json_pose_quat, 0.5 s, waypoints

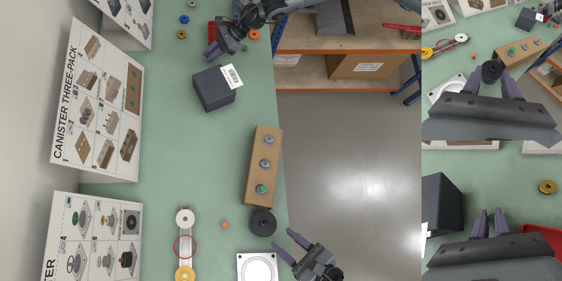R 776 -301 25, 65 34 -68, 47 -89 0, 18. L 510 305 136, 61 -54 -57, -66 -75 0, 44. Base. Camera 720 333 954, 1 -32 -95, -99 -11 3
{"right": {"position": [0.776, -0.301, 0.025], "rotation": [0.095, -0.891, -0.220, -0.386], "gripper": 0.018}, "left": {"position": [0.510, 0.305, 0.136], "rotation": [0.164, 0.829, -0.314, 0.433], "gripper": 0.044}, "base": [0.000, 0.000, 0.000]}

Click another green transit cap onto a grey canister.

{"right": {"position": [0.774, -0.303, 0.060], "gripper": 0.000}, "left": {"position": [0.511, 0.305, 0.136]}}
